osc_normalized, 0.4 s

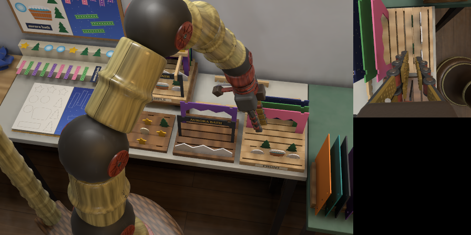R 581 3 143, 17 -24 -95, -83 -55 -1, 13. Base. Camera -62 -368 1172, 39 45 -81, 70 -71 -6

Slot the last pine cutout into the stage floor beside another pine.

[-0.237, 0.481, 0.170, 0.106, 0.060, 0.005, 0.80, 0.000, 0.000, 0.000]
